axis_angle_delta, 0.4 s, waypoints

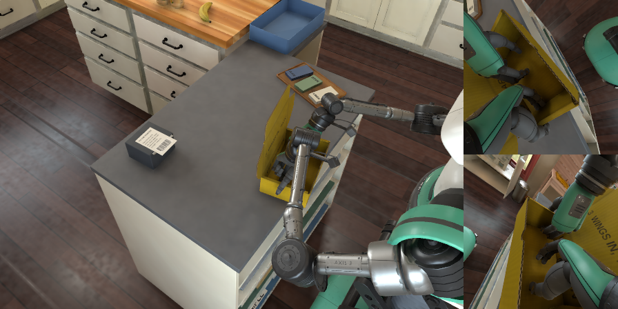R 461 -87 878, 6 0 -100, 23 97 1, 46, tips 15 14 125, 25 75 126, 6 74 126, -10 40 66, -22 39 59. L 452 59 901, 9 61 -79, -29 77 57, 34, tips 14 -24 124, 23 -72 125, 6 -73 124, -10 -41 62, -21 -40 56. Base. Camera 157 704 1871, 39 -52 -76, -80 -59 0

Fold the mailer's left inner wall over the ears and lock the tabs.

right position: 0.0 -0.2 -1.6; rotation: -0.87 0.42 0.26 0.5; gripper: 3.1; thumb: 0.0 1.4 -0.1; index: -0.2 -0.1 0.0; middle: 0.0 0.0 0.0; ring: 0.0 0.0 0.0; little: 0.1 0.0 0.0
left position: -0.9 -0.5 -0.2; rotation: -0.02 0.10 0.99 4.3; gripper: 1.6; thumb: 0.4 -1.2 -0.2; index: 0.0 0.7 -0.1; middle: 0.0 0.5 -0.1; ring: 0.0 -0.1 -0.3; little: 0.0 0.0 -0.1
base: 0.0 0.0 0.0
